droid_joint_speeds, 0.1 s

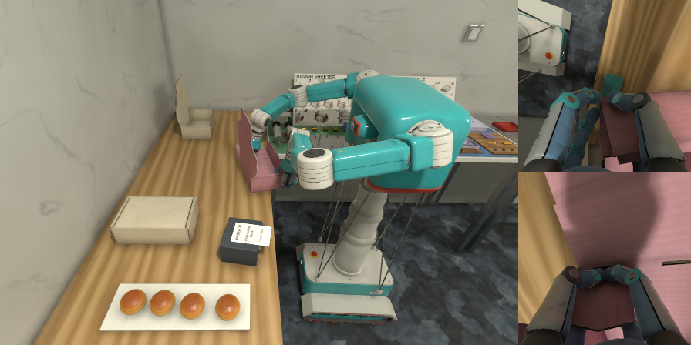R joints 68 33 -66 79 61 -78 -78, 563 -135 16, 24 2 -97, -71 68 -16, 0, tips 0 -7 121, 7 0 122, 0 7 122, -6 0 122. L joints 79 27 -84 104 69 -83 -24, 396 46 20, 15 5 -99, 47 88 12, 18, tips 0 15 124, 15 0 123, 0 -17 124, -33 0 124. Torso joints 415. Base. Camera 500 903 692, 1 -81 -59, -100 -3 3

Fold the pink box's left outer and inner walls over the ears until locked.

[0.00, 0.00, 0.00, 0.00, 0.00, 0.00, 0.00, 1.00, 0.000, 0.000, 0.000, 0.000, 0.000, 0.000, 0.000, 0.000, 0.000, 0.000, 0.000, 0.000, -0.01, 0.02, 0.00, 0.03, -0.01, 0.00, 0.02, 0.85, 0.000, 0.000, 0.000, -0.013, 0.000, 0.001, 0.000, 0.000, 0.000, 0.000, 0.000, 0.000, 0.000, 0.000, 0.000, 0.00]
